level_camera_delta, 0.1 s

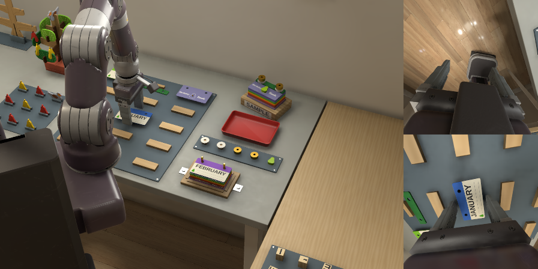R -238 1212 1388, 0 100 0, -37 0 -93, 68. L -814 1135 1231, 0 100 0, 94 0 35, 94. Base. Camera 1235, -2 69 73, 100 3 0

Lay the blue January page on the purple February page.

R500503500500500500500 L500500500500500500500 B500500500
